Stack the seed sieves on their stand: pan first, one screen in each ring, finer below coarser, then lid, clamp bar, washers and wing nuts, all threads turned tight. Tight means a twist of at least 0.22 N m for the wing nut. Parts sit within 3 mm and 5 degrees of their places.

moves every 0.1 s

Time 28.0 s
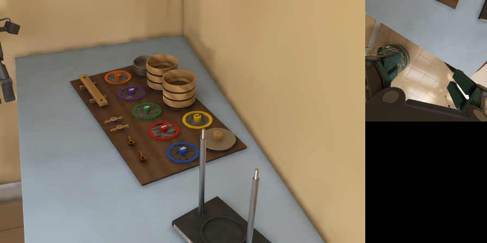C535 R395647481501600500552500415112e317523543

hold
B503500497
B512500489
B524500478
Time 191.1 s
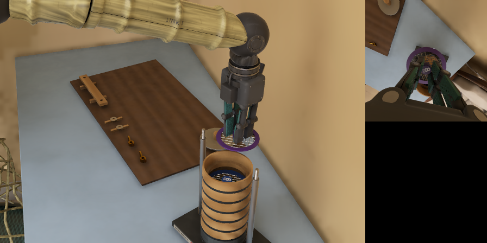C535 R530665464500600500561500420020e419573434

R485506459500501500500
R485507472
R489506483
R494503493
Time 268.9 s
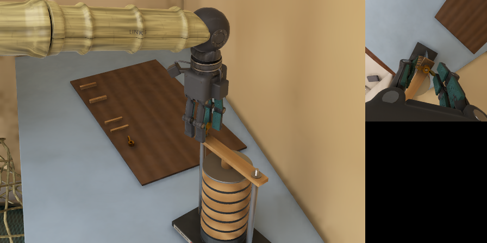C535 R511663467500600500557500582048e406581414

R499499501501450499500
R500500500501469500500
R501500500500489500500
hold
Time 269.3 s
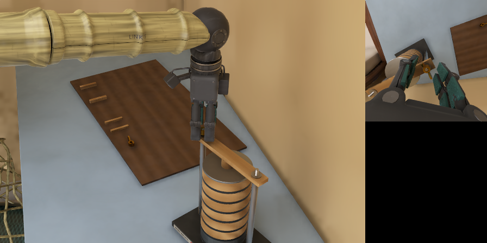C535 R511663467500600500513500599048e406584411

R499499502500500500472
R499499501
hold
hold
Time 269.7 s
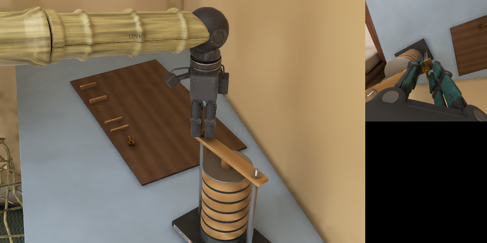C535 R511663467500600500513500599021e406584411

hold
hold
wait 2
R500500501499522500500
R500500501499544500500e500491506
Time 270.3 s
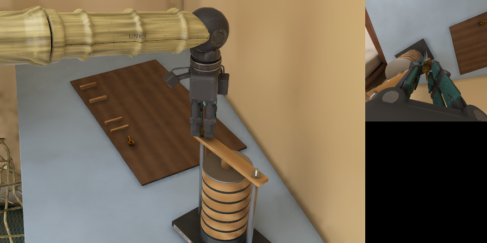C535 R511663467500600500525500597020e406583412

R500499501500552500500
R499499500500553501500
R499499500500553501500e499485509
R499499501499553500500
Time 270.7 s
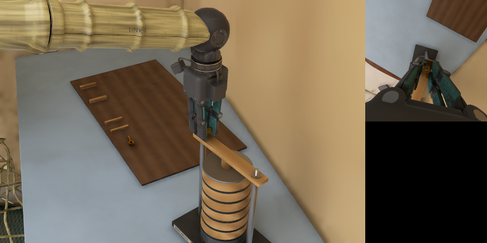C535 R511663467500600500587500550020e406578416

R499499501499553500500e499486510
R499499501500554500500
R500499501500555500500
R499499500499555501500e500482515
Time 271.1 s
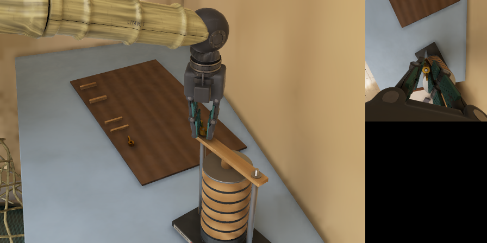C535 R511663467500600500596500471020e405570421

R500499501499555501500
R500499501500555500500
R499499501500555500500e499480519
R499499500499555501500
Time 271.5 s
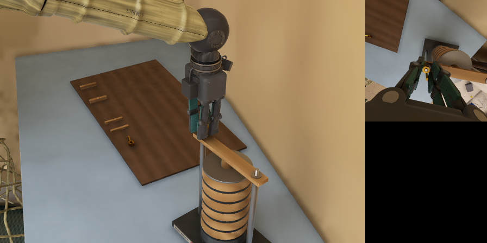C535 R511663467500600501543500410020e405562428

R500500500499555501500e501480524
R500500501499555500500
R500500500499555500500e500480527
R500499500500555500500
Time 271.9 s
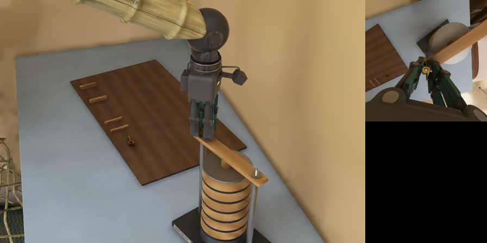C535 R511663467500600500463500407020e406553440

R500499500500555500500e502481532
R499499500499555501500
R499499500499555501500e503484537
R499500501499555500500
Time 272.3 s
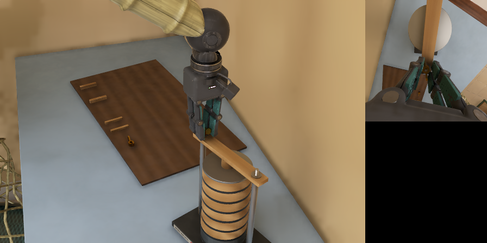C535 R511663467500600500406500465020e408545455

R499500500499555500500e504487539
R499499500499555501500
R500499500500555500500e505491540
R500500501499555500500
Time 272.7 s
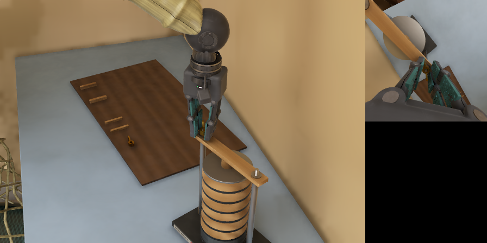C535 R511663467500600500411500546020e410541472

R500500500499555500500e506496542
R500500500499554500500
R500500500500539500500
R500500500500516500500
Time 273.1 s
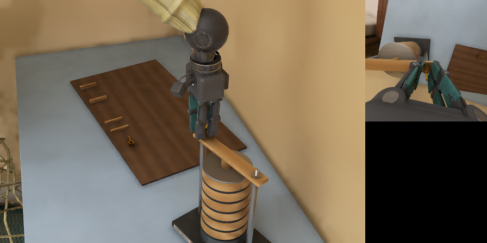C535 R511663467500600500465500594020e413540489

hold
hold
hold
R500499500500489500528
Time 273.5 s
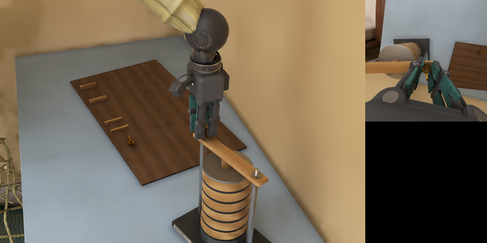C535 R511663467500600500467500595020e413540489

R500499500500476500500
R499500500500462500500e495500469
R499500500500452500500
R500500500500448500500e494505458
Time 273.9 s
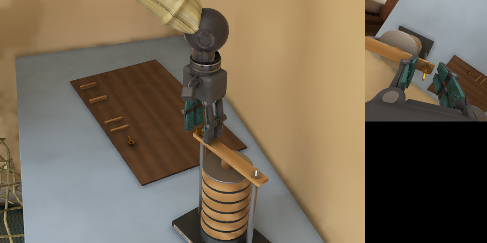C535 R511663467500600500424500565048e411540478

R500500501501447500500
R500499501501447500500
R500499501501447499500e495510460
R500499501500447499500
